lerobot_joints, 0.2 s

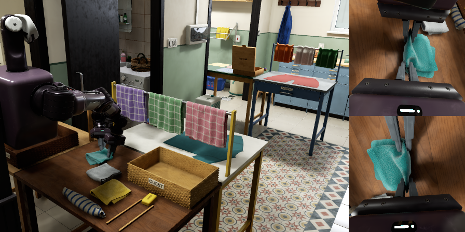R joints 79 -19 -142 29 -52 51 77, 526 51 25, -27 13 -95, 94 -19 -29, 9. L joints 72 7 -131 19 -58 72 20, 547 140 27, -35 -56 -75, -93 20 30, 8. Torso joints 791. Base. Camera -503 -1172 839, 75 57 -34, 61 -79 3
{"right_j1.pos": 79.0, "right_j2.pos": -19.2, "right_j3.pos": -141.5, "right_j4.pos": 28.6, "right_j5.pos": -52.4, "right_j6.pos": 50.9, "right_j7.pos": 76.8, "right_grip.pos": 8, "left_j1.pos": 71.9, "left_j2.pos": 6.5, "left_j3.pos": -131.4, "left_j4.pos": 19.3, "left_j5.pos": -58.0, "left_j6.pos": 72.2, "left_j7.pos": 20.5, "left_grip.pos": 8, "t1.pos": 790.8, "forward.pos": 0.0, "left.pos": 0.0, "turn_left.pos": 0.0}

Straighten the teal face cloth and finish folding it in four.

{"right_j1.pos": 78.7, "right_j2.pos": -19.3, "right_j3.pos": -141.5, "right_j4.pos": 28.6, "right_j5.pos": -52.3, "right_j6.pos": 50.5, "right_j7.pos": 76.8, "right_grip.pos": 8, "left_j1.pos": 72.0, "left_j2.pos": 6.7, "left_j3.pos": -131.2, "left_j4.pos": 19.6, "left_j5.pos": -58.4, "left_j6.pos": 72.1, "left_j7.pos": 20.1, "left_grip.pos": 23, "t1.pos": 790.6, "forward.pos": -0.1, "left.pos": 0.1, "turn_left.pos": 0.0}
